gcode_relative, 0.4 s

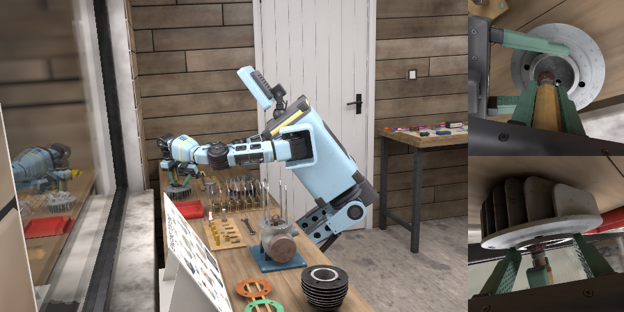R 672 117 62, 29 80 -53, -94 35 1, 68. L 685 116 85, -6 -21 -98, 34 91 -22, 25. Base. Camera 51 2115 672, 16 -96 -23, -99 -15 -6

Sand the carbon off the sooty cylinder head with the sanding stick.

T1 G91 G1 X0.0 Y0.0 Z0.0 A0.0 B0.0 C0.0 S58.8
T2 G91 G1 X3.4 Y25.7 Z-0.9 A-0.4 B0.2 C-0.3 S0.4
